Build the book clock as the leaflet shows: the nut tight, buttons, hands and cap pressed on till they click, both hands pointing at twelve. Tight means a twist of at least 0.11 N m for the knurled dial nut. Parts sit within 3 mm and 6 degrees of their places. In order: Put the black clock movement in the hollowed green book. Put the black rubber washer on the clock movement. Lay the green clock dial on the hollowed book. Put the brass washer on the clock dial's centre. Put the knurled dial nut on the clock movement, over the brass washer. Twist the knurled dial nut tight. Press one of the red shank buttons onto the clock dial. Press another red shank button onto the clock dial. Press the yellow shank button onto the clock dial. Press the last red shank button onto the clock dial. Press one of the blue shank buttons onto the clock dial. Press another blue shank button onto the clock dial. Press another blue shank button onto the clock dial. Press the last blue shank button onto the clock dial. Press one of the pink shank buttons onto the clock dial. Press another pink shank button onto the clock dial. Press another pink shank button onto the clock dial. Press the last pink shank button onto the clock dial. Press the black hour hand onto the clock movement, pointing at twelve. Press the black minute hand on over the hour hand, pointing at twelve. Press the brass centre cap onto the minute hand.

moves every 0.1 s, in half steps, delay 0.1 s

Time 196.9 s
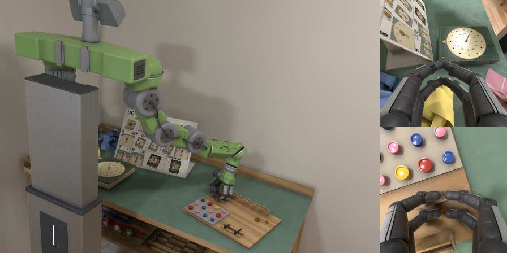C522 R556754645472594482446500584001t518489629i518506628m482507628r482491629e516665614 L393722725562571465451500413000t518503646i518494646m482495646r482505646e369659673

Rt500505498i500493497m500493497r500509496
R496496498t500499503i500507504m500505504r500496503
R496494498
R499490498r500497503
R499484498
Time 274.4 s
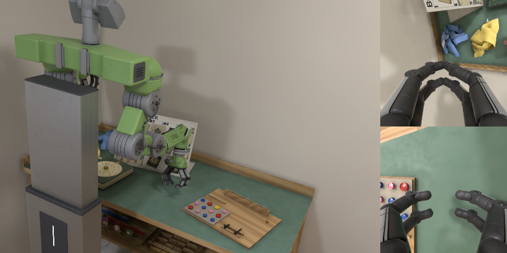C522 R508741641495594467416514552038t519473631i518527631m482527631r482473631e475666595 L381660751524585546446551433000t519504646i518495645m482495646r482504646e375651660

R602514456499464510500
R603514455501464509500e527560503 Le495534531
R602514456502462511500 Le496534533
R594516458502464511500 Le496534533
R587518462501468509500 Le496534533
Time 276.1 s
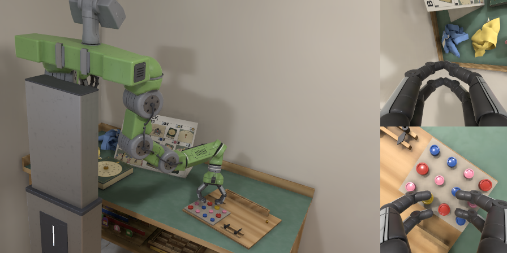C522 R546748625496594466400499509038t519473631i518527631m482527631r482473631e489682597 L382660751524585546446551433000t519504646i518495645m482495646r482504646e375651660

Le496534533
Le496534533
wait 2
R500510496t500506500i500495500m500495500r500505500
R500520496t500512500i500489500m500489500r500511500
R500520496t500512500i500488500m500488500r500512500
R499512498t500498499i500498499m500498499r500502499
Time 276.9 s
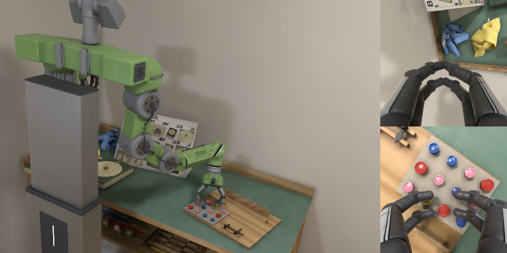C522 R546751625496594466400499509023t519481631i518520631m482521631r482479631e489683597 L382660751524585546446551433000t519504646i518495645m482495646r482504646e375651660

Rt500502496i500491494m500491494r500509494
Rt500509493i500483489m500481488r500518488
Rt500515491i500477485m500475484r500525484
Rt500510494i500485491r500524485
Rt500504498i500493497m500477485
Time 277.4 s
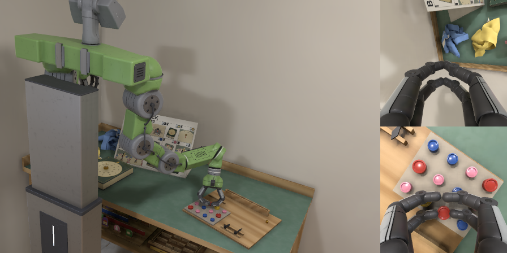C522 R545752625496594466400499509000t519491624i518504621m482518629r482482629e489683597 L382660751524585546446551433000t519504646i518495645m482495646r482504646e375651660

Rt499504499i500494498m500477486r500523486
Rm500478487r500522487
R499498498t500502499i500496498m500479488r500521488
R499492498t500501499i500498499m500482490r500518490
R497484499t500499500i500500499m500484492r500516492
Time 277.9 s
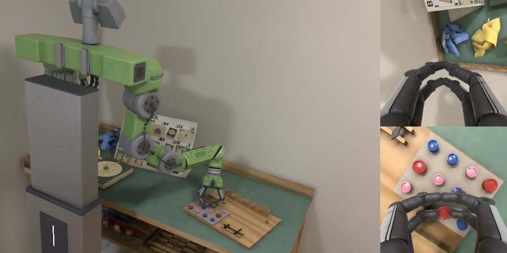C522 R545752625496594466400499509000t518491625i518503623m482518629r482482629e489683597 L382660751524585546446551433000t519504646i518495645m482495646r482504646e375651660

R488474503500502500500t500498501i500502501m500486493r500514493
R472470507500506500500t500498501i500503501m500487493r500513493
R446472518500510500500i500503502m500488494r500513494
R423478527500512500500r500512494
R409484531498516501500
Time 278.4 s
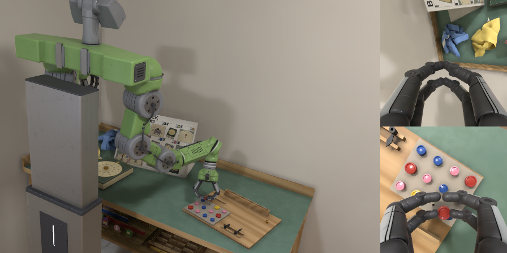C522 R535745629495594467401500515002t518488626i518507625m482518629r482482629e483680596 L382660751524585547446551433000t519504646i518495645m482495646r482504646e375651660

R401488533499518503500i500500499m500487494r500513494
R400488536499518503500i500499499m500487493r500513493
R400490536501518502500t500501500i500498499m500486493r500514493
R400492536501518502500t500501499
R399492537499518503500m500485492r500515492
